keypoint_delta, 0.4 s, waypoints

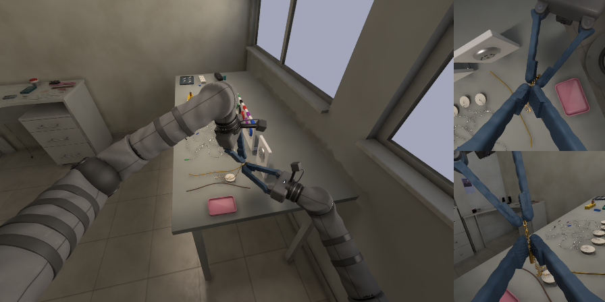R 69 481 451, -81 0 58, 58 0 81, 2. L 49 437 459, 27 95 18, -37 27 -89, 0. Camera 1434, 0 66 75, 100 0 0

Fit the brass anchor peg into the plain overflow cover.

R500500500491500488509500512 L500500500
